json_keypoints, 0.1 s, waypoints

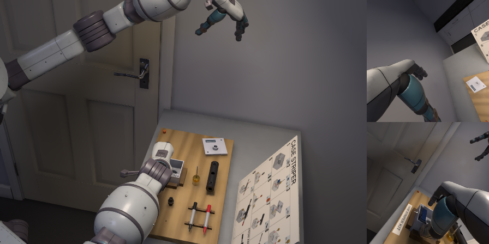R 728 -28 89, 16 39 -91, 34 84 42, 44, tips 22 14 153, 21 101 154, 9 54 93. L 939 195 477, -16 34 -93, -99 -4 16, 119, tips 21 14 152, 30 -130 154, 6 -130 154. Base. Camera 548 -1090 1157, 17 76 -63, 98 -17 6
{"right": {"points": [708.4, -75.0, 198.3, 716.8, -54.8, 76.0, 738.5, -1.3, 103.0], "thumb": [21.7, 13.8, 153.3], "index": [21.2, 101.3, 154.4], "middle": [8.6, 54.5, 92.5]}, "left": {"points": [958.5, 154.3, 588.6, 870.9, 192.1, 488.0, 1008.1, 197.3, 466.4], "thumb": [21.4, 13.5, 151.9], "index": [29.9, -129.6, 153.6], "middle": [5.8, -130.1, 154.5]}, "base": [0.0, 0.0, 0.000]}

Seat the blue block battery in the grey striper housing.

{"right": {"points": [708.2, -76.7, 198.0, 716.9, -55.4, 76.0, 738.4, -2.3, 103.3], "thumb": [21.7, 13.5, 153.3], "index": [21.7, 101.0, 154.3], "middle": [8.6, 54.5, 92.7]}, "left": {"points": [958.0, 156.1, 588.5, 870.5, 192.9, 487.3, 1007.8, 197.6, 465.9]}, "base": [-0.1, 0.0, 0.000]}
